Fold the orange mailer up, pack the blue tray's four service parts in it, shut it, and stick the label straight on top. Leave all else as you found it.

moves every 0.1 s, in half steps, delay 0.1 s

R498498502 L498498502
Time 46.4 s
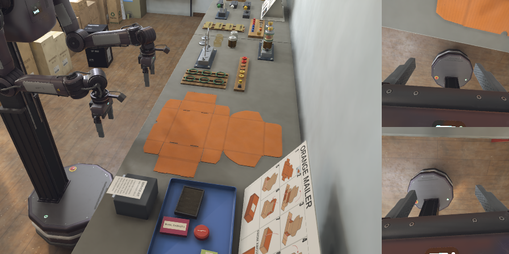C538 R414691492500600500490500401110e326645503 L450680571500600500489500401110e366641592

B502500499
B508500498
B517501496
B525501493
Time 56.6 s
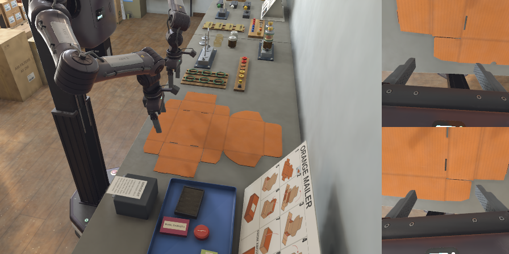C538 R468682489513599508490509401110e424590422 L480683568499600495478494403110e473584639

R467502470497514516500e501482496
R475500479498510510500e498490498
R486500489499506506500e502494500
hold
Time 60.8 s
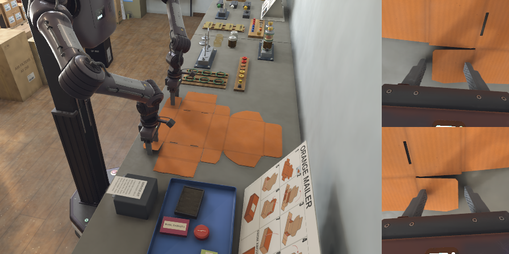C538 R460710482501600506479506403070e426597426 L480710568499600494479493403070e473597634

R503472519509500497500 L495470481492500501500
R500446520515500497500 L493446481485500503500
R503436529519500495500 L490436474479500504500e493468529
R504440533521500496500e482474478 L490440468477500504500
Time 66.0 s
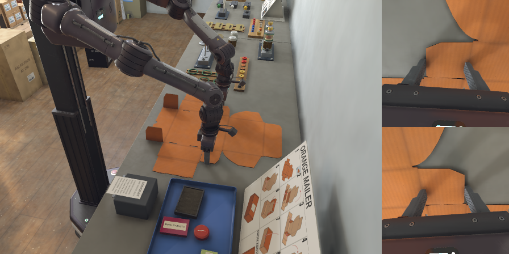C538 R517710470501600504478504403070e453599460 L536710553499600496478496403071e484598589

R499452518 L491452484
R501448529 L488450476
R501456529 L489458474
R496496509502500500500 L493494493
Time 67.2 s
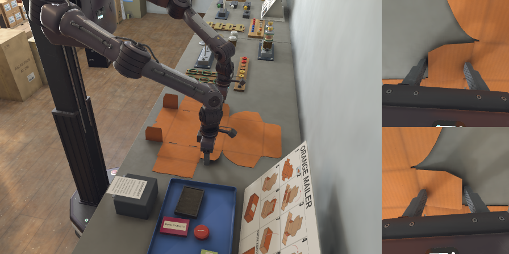C538 R517710470502600506478507403069e453599459 L536710553499600493478493403070e484599591

R498444520515500497500e496468457 L491446482485500503500e512466533
R499436526519500495500e495466459 L490436476479500504500
R502438533521500496500 L487440471479500504500
R505446541521500496500 L485446461481500505500
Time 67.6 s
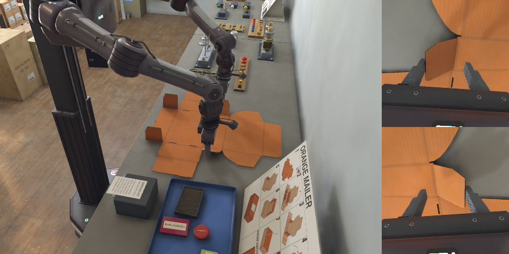C538 R518700475504598518478518404069e451594450 L535700548496598482478481404070e486593599

R507458550517500495500 L486456453483500505500
R510474555513500496500 L485474447487500504500
R510490557506500499490 L484490444493500503490
R507508552 L485508448
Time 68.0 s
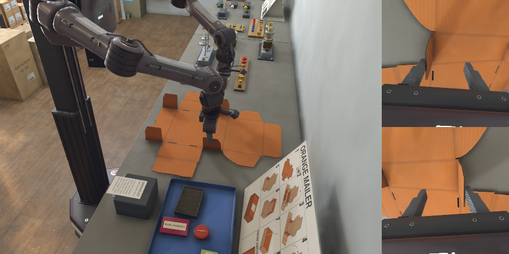C538 R520692486507595529479530407069e450592447 L532692537493595471479470407070e486590602

R506520544502500500480 L487522457498500500480
R504530535 L488530465496500499500
R503532531504500499486 L489532472496500499470
R502534525507500497500 L490534476494500501500
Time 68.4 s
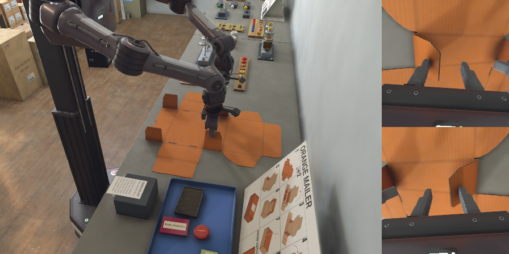C538 R523697495507595530479531407042e453595455 L530697528493595469479468407050e485594594

R498538520509500497500 L491536482491500503500
R498540514513500496500 L494538489487500502500
R498536510515500495500 L495536493486500501500
R497520504 L496522497489500502500
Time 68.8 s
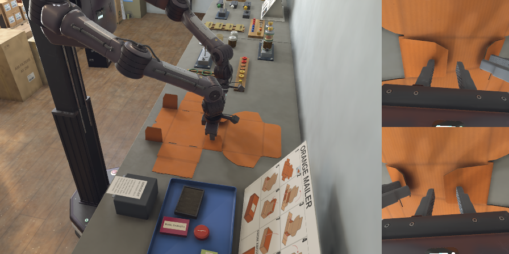C538 R523706499509591540480541411039e453602462 L529706524491592461479460411040e482602588

R496504497500500500505 L495504503500500500505
R489476472481500507500 L501476531519500495500
R477446439462500509500e508446455 L502448565538500493500e526444535
R452450428458500509500e500446445 L489450585543500489500e523442541
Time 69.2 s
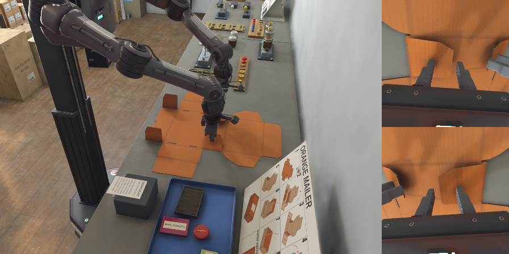C538 R522701493506596527479527406044e453597457 L531702530494596473478472406040e485596592

R421478433462500507525e491468450 L459476592540500491530
R400498456475500506500 L428496583525500494500
R395504475487500504500 L417504568511500498500
R406510461 L433512579504500501500
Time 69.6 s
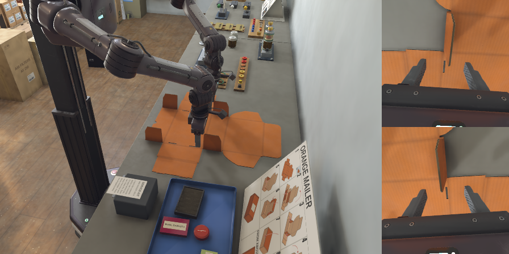C538 R502700482502600507478507403069e447593443 L518700548499600492478492403070e485591608

R423512433 L458512596502500500500
R434516415500500500500e448490442 L475516603502500500500e479490573
R439518410498500500500 L483518607502500500500e478488563
R441518408 L487518607502500500500e475490560
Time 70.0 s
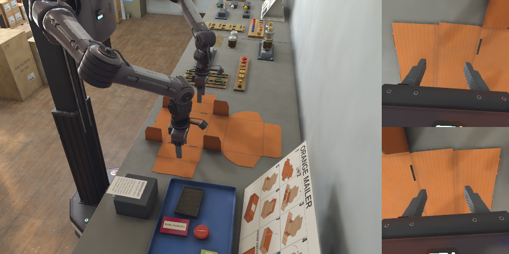C538 R487703465502600506478506403069e434591428 L511703570499600494478494403070e480589626

R445518413498500502500 L488518601502500498500
R467510447 L493510562
hold
L500500500
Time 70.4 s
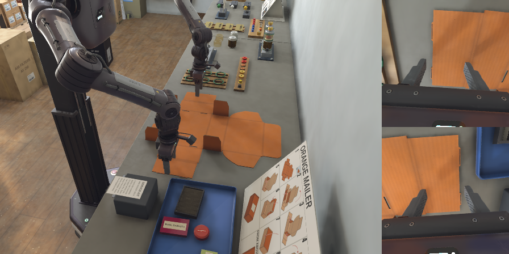C538 R480706453502600505478505403069e426590423 L510706584500600495478495403070e476589634

hold
hold
R496498501
L495496503
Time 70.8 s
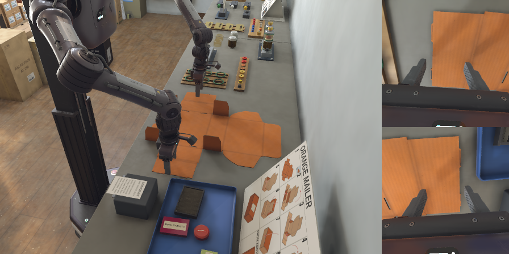C538 R480706453501600505478505403069e426590423 L510706584499600495478495403070e476589634

hold
hold
hold
R498514502 L494514499
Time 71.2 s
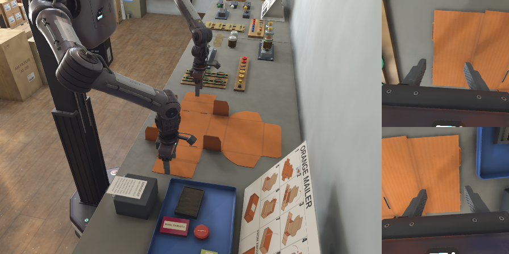C538 R480706453501600505478505403069e426590423 L510706584499600495478495403070e476588634

R498528502 L492528499
R497526504 L492526497
R499514506 L495514493
R500506512 L496506489500498500500
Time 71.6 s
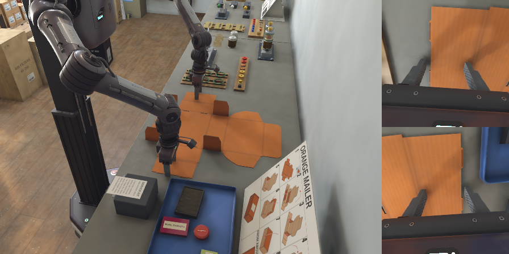C538 R480711454501600505478505403069e428593425 L509711583499600495478495403070e476591632

R503500517 L495500485
R501500514 L494500487
R501498508 L497498493
R500488510 L497488493
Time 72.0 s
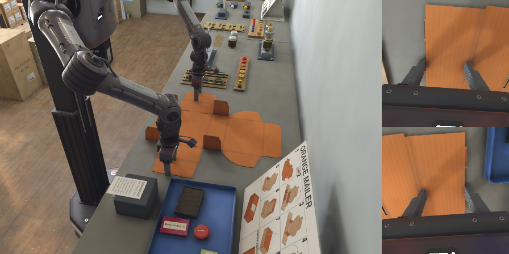C538 R480711455501600504477504403070e429593426 L509711582499600496478496402071e476592631

R500474510 L497474491
R501460514 L496460487
R503454519e507478497 L493454481
R505454527 L492454474
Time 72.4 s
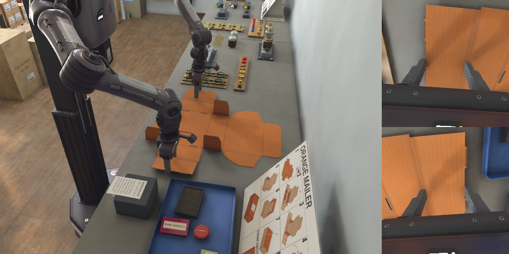C538 R480704457501600503477503403070e428590424 L508704581500600497479497402071e476589633

R506456534 L492456466
R507460538 L491460462e512484488
R507468538 L491468462
R502498513 L496498487496502501500
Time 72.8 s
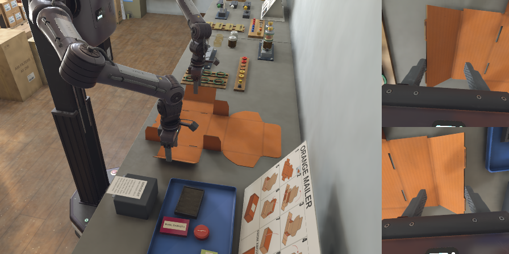C538 R482696462501600503477503403070e429587424 L507696575500600497479497402071e478585632

R497528485 L503528515
R494544475 L506544525
R494544475 L504544525
R494526475506498499500 L504526525494500501500
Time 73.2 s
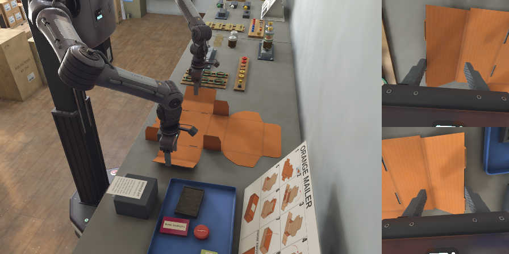C538 R480703457501600504478504403070e428590424 L508703581499600496478496403070e476588633

R492504474506500499500 L505504527494500501500
R491496482 L500494520
R493496495 L497496508
R496498499
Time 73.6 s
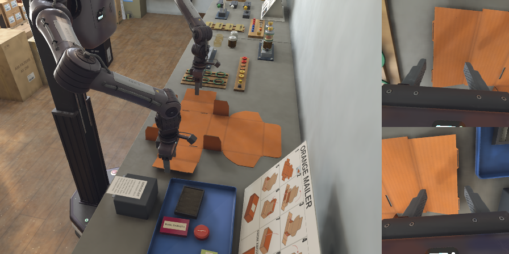C538 R480704453501600507478507403069e425590422 L509704584499600494478493403070e475588636

hold
hold
hold
hold
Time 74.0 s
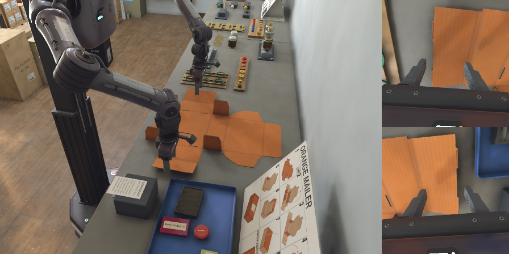C538 R480704453501600507478507403069e425590422 L509704584498600494478493403070e475588636

R498498502 L498500502
hold
hold
hold
R499524504498500500500e516506513 L500522500502500500500
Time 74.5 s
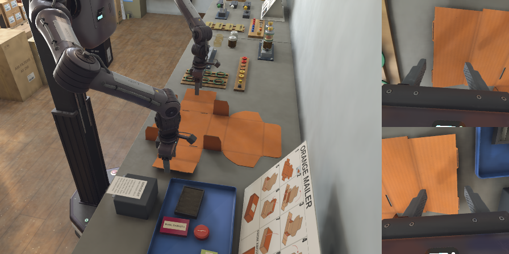C538 R480704453501600507478507403069e425590422 L509704584499600494478493403070e475588636

R501544508 L498542498
R503532517498498500500 L496532487502500498500
R506506523 L496506479
R502476521 L493476481
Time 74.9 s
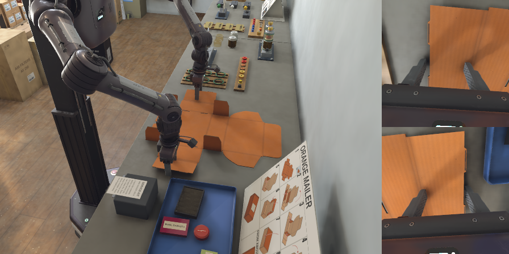C538 R481710456501600505479505402070e429593426 L509710582499600495478495403070e476592631

R499456516 L492456486e506476503
R500448520 L491448480
R502452523 L492452476
R505456529 L494456468
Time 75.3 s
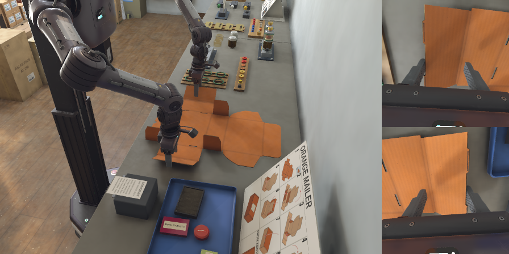C538 R481702460501600505478505402070e428590424 L508702579499600496478495403071e477588633

R508458536 L491458462
R508464546 L488464455
R511472553e529494519 L487472449
R510484557502500498500e532500524 L486484443496500501500
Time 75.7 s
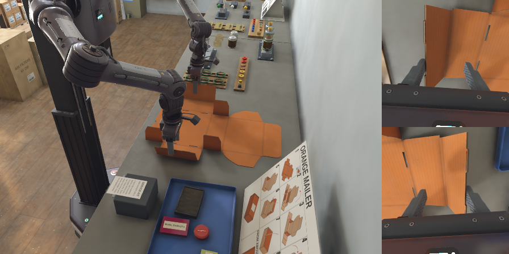C538 R483694468501600505478505403070e430587425 L507694571499600496478496402071e478585631

R512494559504500499500e528506523 L485494438493500503500
R510504559511500498500e521512520 L484506442489500502500
R510514555517500497500 L485516448483500503500
R508524546521500496500 L488524455479500504500
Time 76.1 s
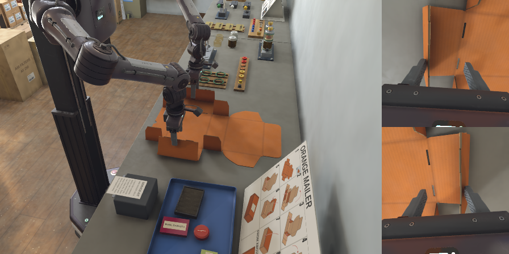C538 R486694481503599512478512403070e436589430 L503694557497599488478488403070e480588625

R505528538521500494500 L490528464479500504500
R503534527521500494500 L493534472479500504500
R502536521521500496500 L493538481479500504500e492522501
R501536514519500495500 L494536489481500503500
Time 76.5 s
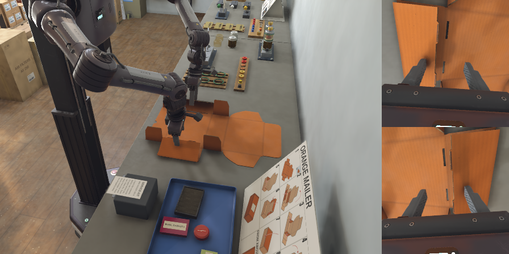C538 R488702488506596527479528406070e433595430 L502702550494596473479472406070e479593625

R500530510517500495500 L497530493483500503500
R499518504 L496518497489500502500
R498502502 L498502502
R495478493493500503500 L500478510506500499500
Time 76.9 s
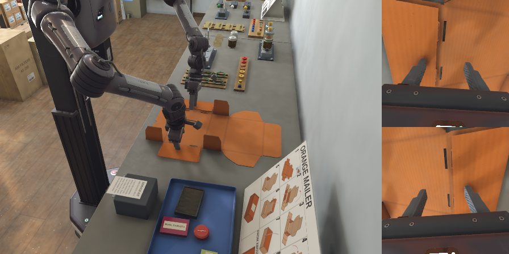C538 R488705489508594534480535409070e431598430 L502705549492593465479464409070e477596626

R493456481485500503500 L502456521515500497500
R490444464479500504500 L507444538521500496500
R486440453477500506470e508456489 L506440546525502494540
R480446456477500504500 L498438532528516491500
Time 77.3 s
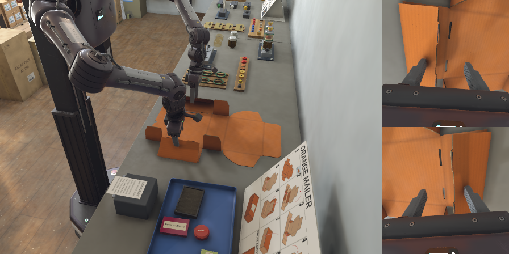C538 R487696483506597523479524405069e432593427 L503696555495597477478476405070e478591628

R470456464479500502500 L490442508526534490500e526460466
R461466481484500499500 L491466480518550493500e533468443
R456472498487500496500 L497492459511558494500e531486430
R454482518489500494500 L499504449507560495500
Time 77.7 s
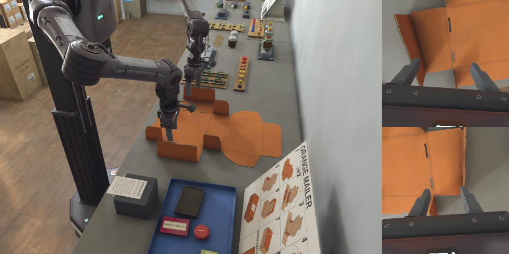C538 R480687478505599509479510403048e430586424 L502687555497600493451493413102e483583623

R456492531491502492500 L499506449505562497500
R456496539492502490500 L501508451503562496500
R456496541492500490500 L500510453503560496500
R456496539494500491500 L497514451503560496500e511494427
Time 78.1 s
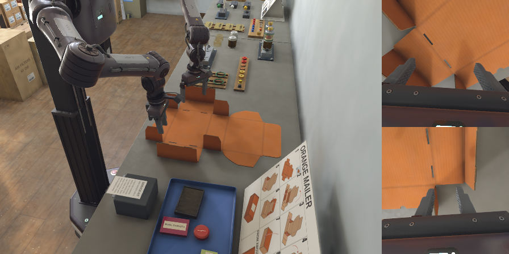C538 R469685485513599501478504402039e429587424 L503689542498600498413498450110e488582605

R457498537494500489500 L495520448503560496500e506498424
R457500537494500489500 L495530446501560496500
R459502537494500491500 L491542448500560498500
R466520528494500491500 L489552449500560500500
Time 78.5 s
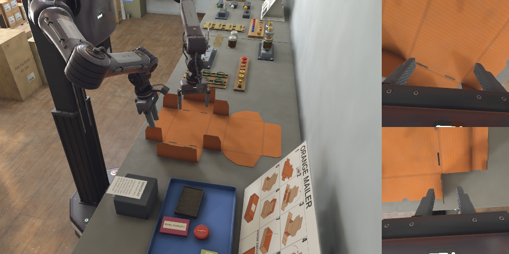C538 R461685492520598497478501402039e431589426 L502695531500600500401500489110e488583593

R480534519496500489500 L489552451500556500500
R490526508 L491532470500536498500
R495508503 L496508491
R499498504500500498500
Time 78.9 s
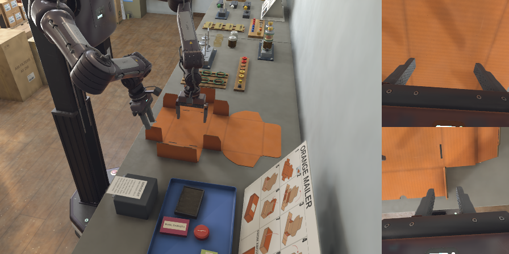C538 R458691495525597495478500402039e432595429 L500704523500600501403500522110e485588579

hold
hold
hold
hold
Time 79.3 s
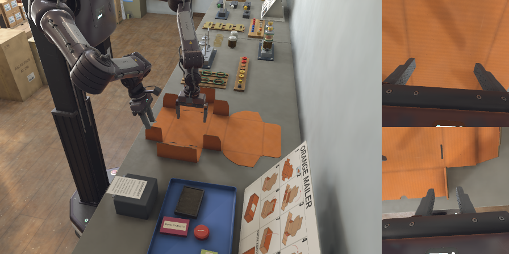C538 R458690496526596495478500402039e432595429 L500704523500600500402500522110e485588579

R500520502500502500497 L498520502
R499540504 L499540504498502502500
R499540504 L499542504
R499528504 L499530504500500500500
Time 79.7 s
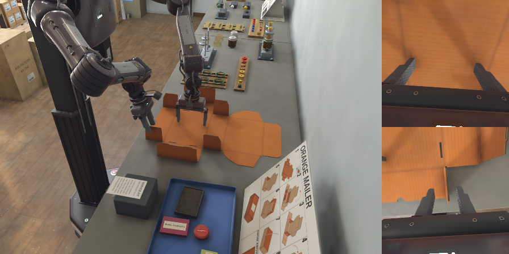C538 R458696496526596494477500403039e432597430 L500710523499600500403499523110e484591578

R498514502 L497516504
R500504502500500500497
hold
R502500500500500502497
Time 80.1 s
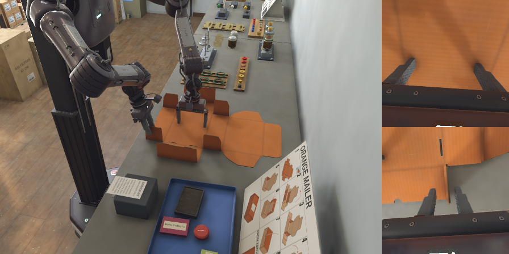C538 R458699496526596494477500403033e432598431 L501711523500600500403500523110e483593577

hold
R500498502500500500497
hold
R500498500498500500497
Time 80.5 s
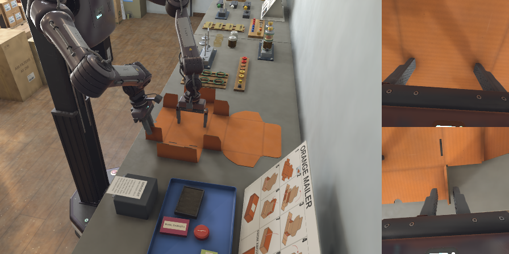C538 R458699496525597494478500403027e432599431 L501711523500600500403500523110e483593577

hold
R500500502500500500497
hold
R500500502500500500497
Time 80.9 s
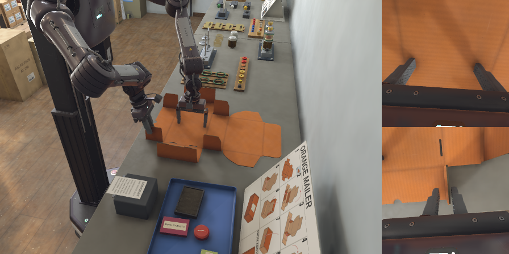C538 R458699496525597494477500403021e432599431 L501711523500600500403500523110e483593577

hold
R500498500500500500497
hold
R500498502500500500497
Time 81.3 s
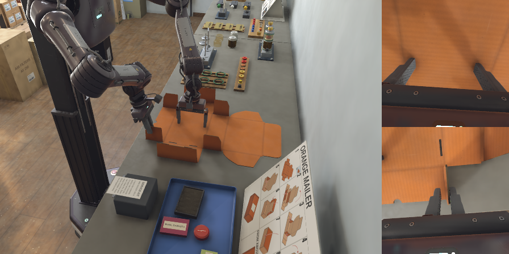C538 R458699496525597494477500403015e432599431 L501711523500600500403500523110e483593577

hold
R500500502500500500497
hold
R500500500500500500497
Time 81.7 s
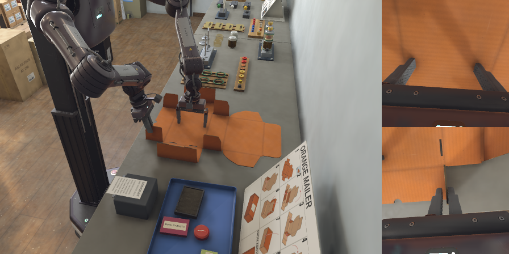C538 R458699496525597494477500403009e432599431 L501711523500600500403500523110e483593577

hold
R502498500500500502497
R506494501504500513500
R513488498506500525500
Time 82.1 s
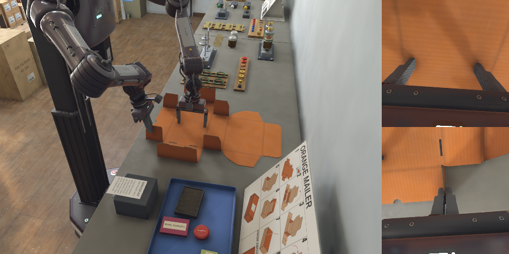C538 R458699496523597494478500403002e432599431 L501711523500600500403500523110e483593577

R521486498507500538500
R529482495508500544500
R540484493509500540507
R548486490507502530500e536486527
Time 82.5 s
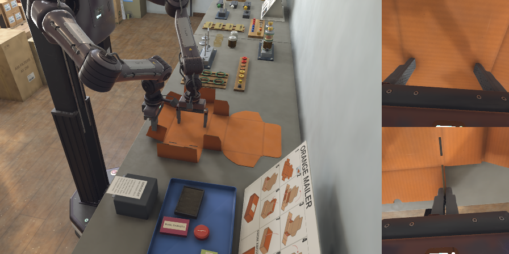C538 R463695495493600501478499402002e437596434 L501711523500600500403500522110e483593577

R559492490505502517500e533488528 Le497504491
R567498490503502507507e528492527
R567510490499504496500e520498524
R563520489498504487500e515502519
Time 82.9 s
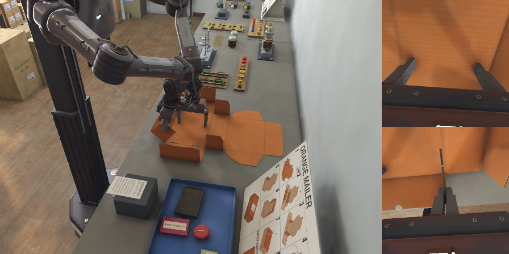C538 R475695492479598505478500402003e445594441 L501711523500600500402500522110e484592577

R554528492497502483500
R546532494495502483500
R536532494495502483500
R527530497497502485500 L493506505500502500497
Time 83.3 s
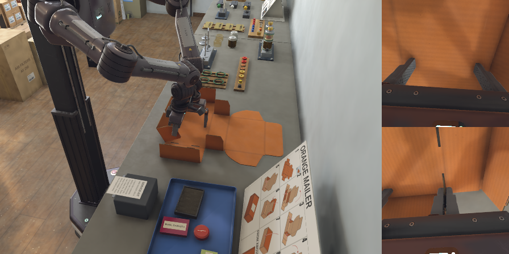C538 R484700490487599503478500402003e446595444 L501711523500600500402500522110e484592577

R514522499 L493466505
L493418505
L495386505
L480390509500500500497e517430531
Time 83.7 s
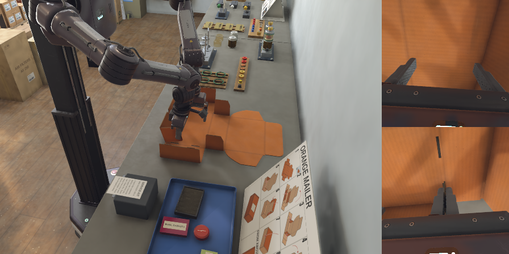C538 R486702489490599502478500403002e446596444 L500696523500600500403500523107e487583583

L446424519502500502500e509452530
L414466527501500504497e505484529
L408514526e501512518
L423552523502500502497
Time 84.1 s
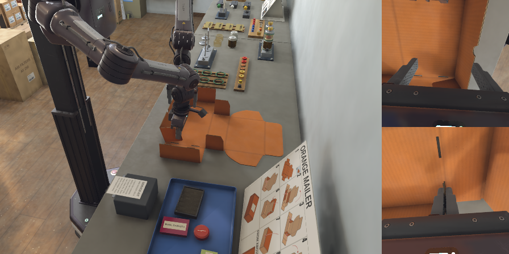C538 R486702489491600502478500403002e446596444 L487686527499600500403499523101e489576589

L455584514
L482596507500500500497
L496564501
L500520502498500500497
